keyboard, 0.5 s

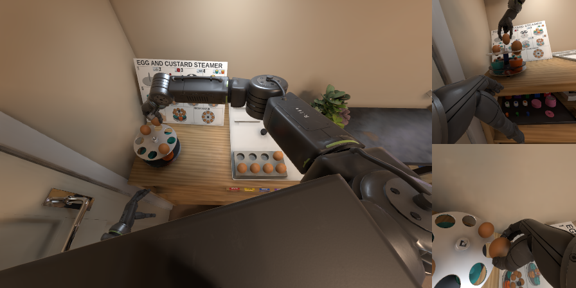R -247 467 386, 1 100 0, -90 1 44, 35, tips 13 19 105, 20 66 105, 5 66 105, -8 35 47, -18 35 43. L -263 623 83, 48 78 41, 33 27 -90, 81, tips 13 10 103, 18 -89 104, 3 -90 105, -11 -90 102, -24 -88 86. Base. Head -15 60. Camera 631, 0 87 50, 100 0 0

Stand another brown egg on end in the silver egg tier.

R> a9 f5 w2 x15
